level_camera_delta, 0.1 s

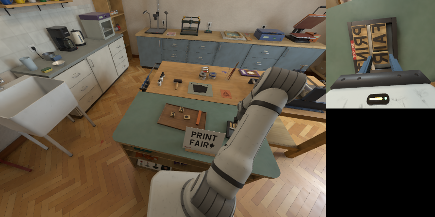R 555 704 455, 26 96 -11, -41 0 -91, 49. Base. Camera 769, 0 73 69, 100 0 0

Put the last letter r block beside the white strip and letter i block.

R501508500500500500492 B500500500
